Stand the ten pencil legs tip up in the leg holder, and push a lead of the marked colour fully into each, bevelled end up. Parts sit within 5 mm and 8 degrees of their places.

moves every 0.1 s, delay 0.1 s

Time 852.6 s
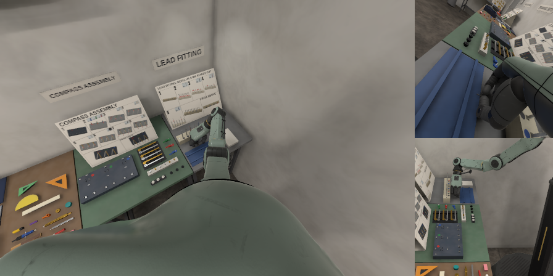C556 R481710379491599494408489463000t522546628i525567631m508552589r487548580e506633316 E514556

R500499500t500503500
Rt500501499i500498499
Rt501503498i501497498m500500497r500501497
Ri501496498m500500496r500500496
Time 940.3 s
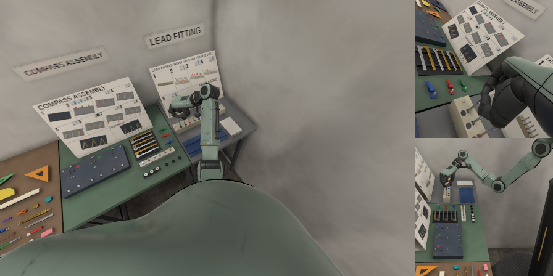C556 R456654391477597505408476530000t521550627i526561629m508554576r486552567e500642307 E514556

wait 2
R500509501
R500506500
R499502500
R499500500
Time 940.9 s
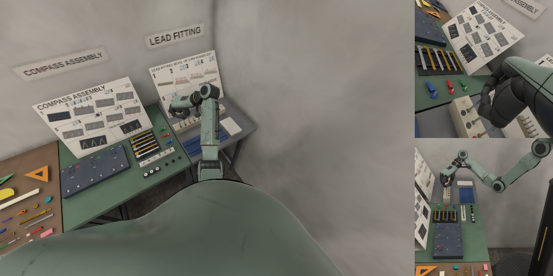C556 R457654390477597504408477531000t521550627i526561630m508554576r486552567e500642306 E514556

R499498500
Rt505519488i504482487
R500498500t504517490i503484489m500500501
Rt505518489i504483488r500499501
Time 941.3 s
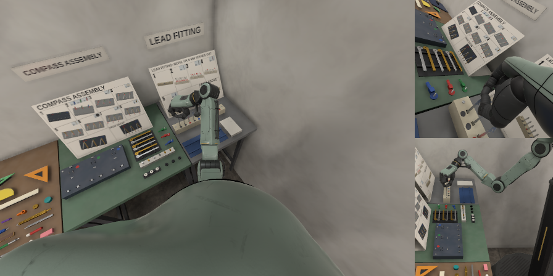C556 R456653390477597504408477531000t521550627i526561630m508554576r486552567e500642306 E514556

R500501500i504483488
R500504500
R500505500
R500506500t505519489
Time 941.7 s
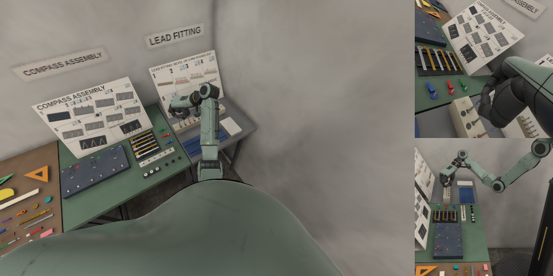C556 R456654390477597504408477531000t521550627i525561630m508554576r486551568e500642306 E514556

R500508500t505519488i504482487
R500510500t505521487i504480486r500501500
R500512501
R500513501i504480486m500500499r500501499
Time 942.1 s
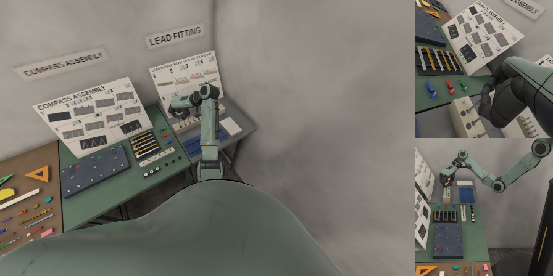C556 R456654391477597505408476530000t521550627i526561629m508554577r486551568e500642306 E514556

R500513500r500500499
hold
hold
R501514501
hold
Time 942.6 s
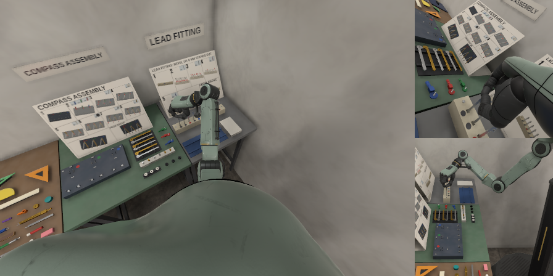C556 R456654391477597505408476530000t521550627i526561629m508554576r486552567e500642307 E514556

R502514501
hold
R502514500
hold
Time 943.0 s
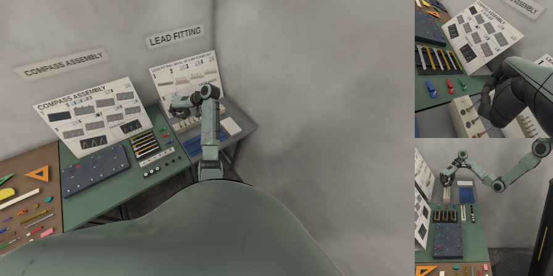C556 R457654391477597505408476530000t521550627i526561629m508554576r486552567e500642307 E514556

R500514499
R499514498
R498514498
R497514498
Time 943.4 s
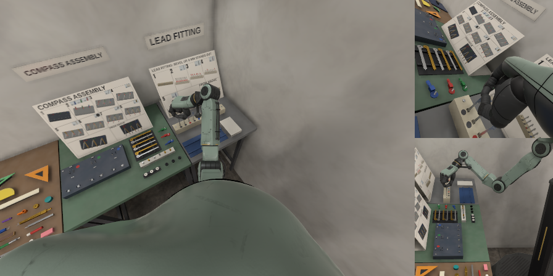C556 R457654391477597505408476530000t521550627i526561629m508554576r486552567e500642306 E514556

R497514498
R497514498
R497514500
hold
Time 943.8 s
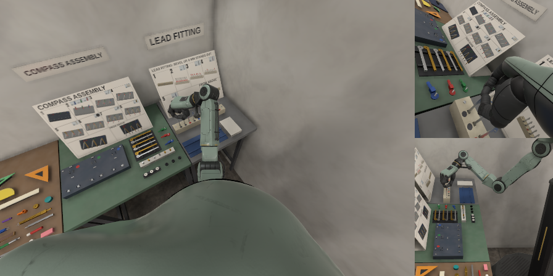C556 R456654390477597505408476530000t521550627i526561629m508554576r486552567e500643306 E514556

R498514502
R498514503
R499514503
R500514504
